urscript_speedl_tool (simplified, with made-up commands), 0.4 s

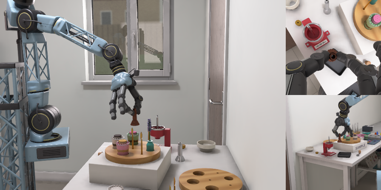R -44 235 1228, 34 87 -35, -67 -4 -74, 11, tips 0 -19 175, 30 94 176, 0 15 178, -30 95 176. Camera 417, 0 14 99, 100 1 0

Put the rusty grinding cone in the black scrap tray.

speedl(in_tool([-0.130, 0.050, 0.106, -0.20, -0.02, 0.37]), a=5)
rq_move(255)
set_thumb([0.000, 0.000, 0.000])
set_index([0.000, 0.000, 0.000])
set_middle([0.000, 0.000, 0.000])
set_ring([0.000, 0.000, 0.000])
